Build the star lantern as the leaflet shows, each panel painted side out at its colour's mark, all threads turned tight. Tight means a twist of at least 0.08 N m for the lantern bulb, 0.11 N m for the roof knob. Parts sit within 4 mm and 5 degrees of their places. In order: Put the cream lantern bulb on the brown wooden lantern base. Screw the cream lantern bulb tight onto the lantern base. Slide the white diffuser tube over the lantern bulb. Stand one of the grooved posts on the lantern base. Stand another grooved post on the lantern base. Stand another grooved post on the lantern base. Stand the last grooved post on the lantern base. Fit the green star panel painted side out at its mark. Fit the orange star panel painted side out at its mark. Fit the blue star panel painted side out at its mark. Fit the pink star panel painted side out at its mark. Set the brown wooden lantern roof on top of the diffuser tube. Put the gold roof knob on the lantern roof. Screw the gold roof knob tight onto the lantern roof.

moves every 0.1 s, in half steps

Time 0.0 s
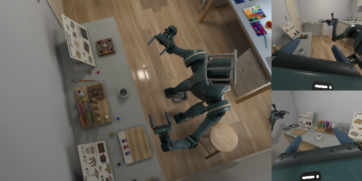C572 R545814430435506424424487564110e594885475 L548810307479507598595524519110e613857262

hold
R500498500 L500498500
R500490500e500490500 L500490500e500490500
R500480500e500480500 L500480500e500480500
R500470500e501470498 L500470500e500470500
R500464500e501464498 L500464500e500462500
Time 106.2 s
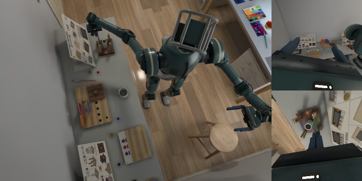C572 R429838474500600500402500479001e497801447 L636747288401507491493524597110e689794347

R500504500
R500526500
R500552500
R500572500e503532486
R500578500e502536482
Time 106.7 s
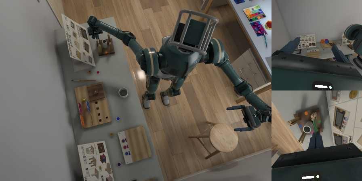C572 R429847474500600500402500479001e497805446 L636747288401507491493524597110e689794347

R498578499e501530484
R500572500e501524485
R500556500
R500540500499500502521
R500520500
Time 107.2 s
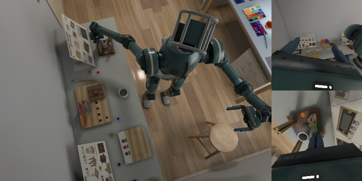C572 R429864474500600500402499479008e497811442 L636746288401507491493524597110e689794347

R502506501500500500500
hold
hold
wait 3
R500476500
R499452497
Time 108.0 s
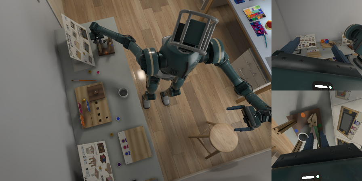C572 R429863473500600500402500479022e497810443 L636747288401507491493524597110e689794347

R497444482e503494505
R494452460
R487472424
R485490394e499534477
R484502379500498500500e497538472
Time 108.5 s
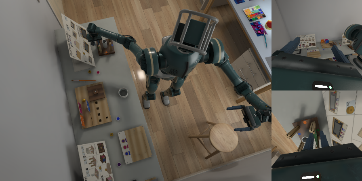C572 R427853459499600500402499479022e498813441 L636746288401507491493524597110e689794347

R482504376e492524478
R482502378
R482502376e479508482
R482502376498498499500
R481502375e466504476
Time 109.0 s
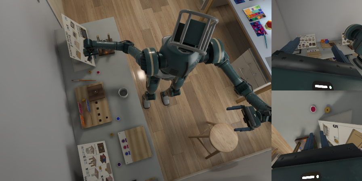C572 R422853427499600500403499477022e495818436 L636747288401507491493524597110e689794347

R482502376e461500472
R482502378e458500467
R482502376e452494467
R482502376500498500500
R482500378
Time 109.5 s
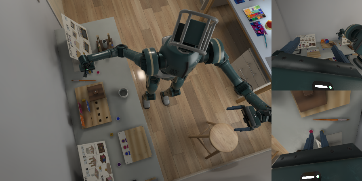C572 R417853394500600500403500477022e483817427 L636747288401507491493524597110e689794347

R482500376e445486450
R482502376
R482502376498498499500
R482502376e446476434
R482502376
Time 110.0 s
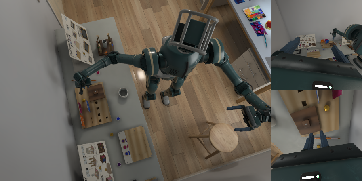C572 R413853362500600500403500476022e468813411 L636746288401507491493524597110e689794347

R482502378
R483502374
R483502374499498502500
R484502377e475476392
R486500384498498499500e483474393
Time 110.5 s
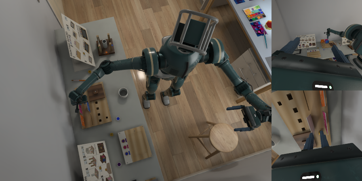C572 R408854330500600500403500475022e458806386 L636746288401507491493524597110e689794347

R487502392
R487502407
R490504423
R492508441497498501500
R497520465
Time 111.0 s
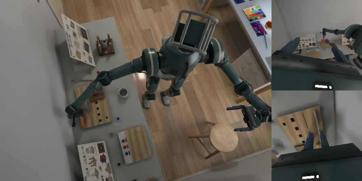C572 R405854308500600500403500475022e457797363 L636746288401507491493524597110e689794347

R497524484
R499518496
hold
hold
R501516498
